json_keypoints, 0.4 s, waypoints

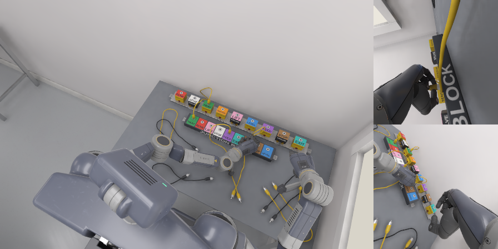R 490 -402 228, 29 -11 -95, 81 56 18, 10, tips 18 29 106, 17 65 108, 6 44 74, -10 40 66, -22 39 60. L 628 -194 52, 89 23 -40, -33 92 -19, 0, tips 11 -37 104, 19 -58 108, 6 -45 63, -10 -43 56, -22 -42 51. Base. Camera -15 -200 1236, 42 24 -87, 45 -89 -3
{"right": {"points": [455.0, -388.2, 342.5, 477.4, -410.1, 225.6, 501.9, -393.2, 231.1], "thumb": [17.6, 29.1, 106.3], "index": [17.5, 65.1, 107.5], "middle": [6.5, 43.6, 74.2], "ring": [-9.8, 40.0, 66.3], "little": [-21.6, 39.2, 59.7]}, "left": {"points": [521.6, -222.1, 99.8, 624.8, -184.7, 50.4, 631.4, -203.2, 54.3], "thumb": [11.1, -36.6, 104.5], "index": [18.6, -57.9, 107.7], "middle": [6.4, -45.0, 62.8], "ring": [-10.1, -43.1, 55.8], "little": [-22.3, -41.5, 51.1]}, "base": [0.0, 0.0, 0.000]}

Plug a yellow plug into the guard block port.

{"right": {"points": [456.8, -389.0, 342.3, 478.9, -410.6, 225.3, 503.3, -393.2, 230.7], "thumb": [17.6, 28.9, 106.4], "index": [17.0, 65.2, 107.5], "middle": [6.5, 43.7, 74.3], "ring": [-9.8, 40.0, 66.5], "little": [-21.6, 39.5, 58.9]}, "left": {"points": [522.5, -218.5, 85.3, 624.8, -180.2, 34.6, 631.5, -198.7, 38.1], "thumb": [20.3, -58.9, 89.6], "index": [23.4, -34.4, 90.8], "middle": [6.4, -45.4, 62.2], "ring": [-10.6, -42.8, 56.0], "little": [-22.1, -41.5, 51.1]}, "base": [-0.4, 0.2, 0.000]}
